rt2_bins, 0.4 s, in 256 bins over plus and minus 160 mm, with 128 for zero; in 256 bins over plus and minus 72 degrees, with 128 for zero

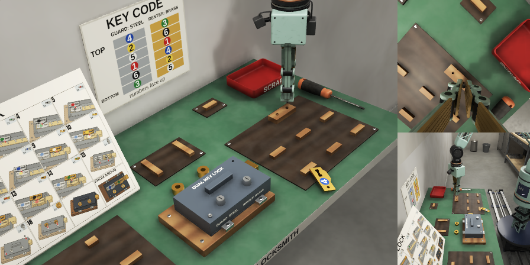R 736 -214 68, 0 0 -100, 7 -100 0, 8. Base. Camera 619 887 750, 26 -77 -59, -96 -26 -8

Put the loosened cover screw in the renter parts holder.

0 129 128 118 128 128 128 254 128 128 128
